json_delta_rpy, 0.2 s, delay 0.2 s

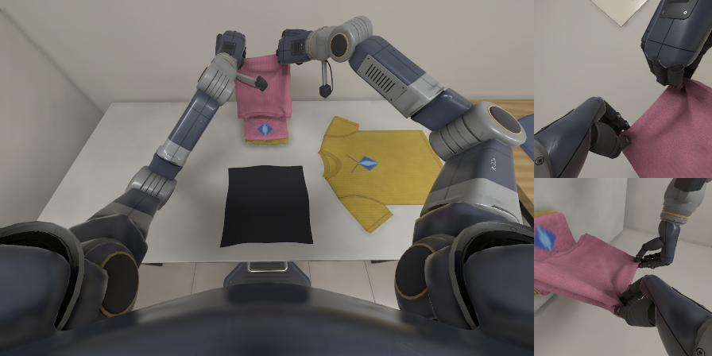R 719 -74 1106, 87 -5 -49, 3 100 -5, 0, tips 19 46 124, 20 63 126, 5 55 127, -12 50 122, -28 52 109. L 718 82 1106, 76 0 -65, -64 18 -75, 0, tips 14 -35 124, 22 -50 126, 2 -50 126, -13 -47 122, -28 -49 109. Base. Head 0 60. Camera 102 0 1409, 50 0 -87, 0 -100 0

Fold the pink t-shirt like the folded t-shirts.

{"right": {"position": {"x": 16.0, "y": 0.0, "z": -2.9}, "rotation": {"roll": -3.3, "pitch": -2.0, "yaw": 1.9}}, "left": {"position": {"x": 16.8, "y": 0.3, "z": -2.7}, "rotation": {"roll": -0.4, "pitch": -0.3, "yaw": 0.0}}}
